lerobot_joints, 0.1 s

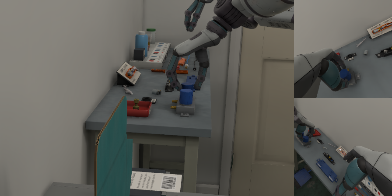R joints 112 69 -45 134 -105 98 -123, 593 -278 201, 0 0 -100, 100 0 0, 119, tips 21 -14 152, 30 130 154, 6 130 155. L joints 163 29 -128 114 72 -54 88, 751 36 71, 0 0 -100, -100 5 0, 39, tips 22 -28 153, 33 -87 155, 9 -88 154. Torso joints 284. Base. Camera 1140 1418 418, -18 -95 -27, -98 18 3
{"right_j1.pos": 111.9, "right_j2.pos": 68.7, "right_j3.pos": -45.0, "right_j4.pos": 133.6, "right_j5.pos": -104.8, "right_j6.pos": 98.4, "right_j7.pos": -123.1, "right_grip.pos": 100, "right_thumb_x.pos": 21.3, "right_thumb_y.pos": -13.6, "right_thumb_z.pos": 151.9, "right_index_x.pos": 30.0, "right_index_y.pos": 129.6, "right_index_z.pos": 153.6, "right_middle_x.pos": 5.7, "right_middle_y.pos": 130.3, "right_middle_z.pos": 154.5, "left_j1.pos": 162.8, "left_j2.pos": 29.2, "left_j3.pos": -128.2, "left_j4.pos": 114.0, "left_j5.pos": 72.3, "left_j6.pos": -54.0, "left_j7.pos": 88.0, "left_grip.pos": 32, "left_thumb_x.pos": 21.6, "left_thumb_y.pos": -28.4, "left_thumb_z.pos": 153.3, "left_index_x.pos": 33.4, "left_index_y.pos": -87.1, "left_index_z.pos": 154.7, "left_middle_x.pos": 9.0, "left_middle_y.pos": -87.7, "left_middle_z.pos": 154.3, "t1.pos": 284.0, "forward.pos": 0.0, "left.pos": 0.0, "turn_left.pos": 0.0}

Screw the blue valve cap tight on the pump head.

{"right_j1.pos": 112.0, "right_j2.pos": 68.7, "right_j3.pos": -45.0, "right_j4.pos": 133.6, "right_j5.pos": -104.7, "right_j6.pos": 98.4, "right_j7.pos": -123.1, "right_grip.pos": 100, "right_thumb_x.pos": 21.2, "right_thumb_y.pos": -13.5, "right_thumb_z.pos": 151.9, "right_index_x.pos": 30.0, "right_index_y.pos": 129.5, "right_index_z.pos": 153.6, "right_middle_x.pos": 5.7, "right_middle_y.pos": 130.2, "right_middle_z.pos": 154.5, "left_j1.pos": 156.9, "left_j2.pos": 26.7, "left_j3.pos": -120.4, "left_j4.pos": 112.1, "left_j5.pos": 72.7, "left_j6.pos": -74.1, "left_j7.pos": 106.2, "left_grip.pos": 32, "left_thumb_x.pos": 21.4, "left_thumb_y.pos": -28.5, "left_thumb_z.pos": 153.3, "left_index_x.pos": 33.4, "left_index_y.pos": -87.0, "left_index_z.pos": 154.7, "left_middle_x.pos": 9.0, "left_middle_y.pos": -87.7, "left_middle_z.pos": 154.3, "t1.pos": 283.1, "forward.pos": 0.0, "left.pos": 0.0, "turn_left.pos": 0.0}
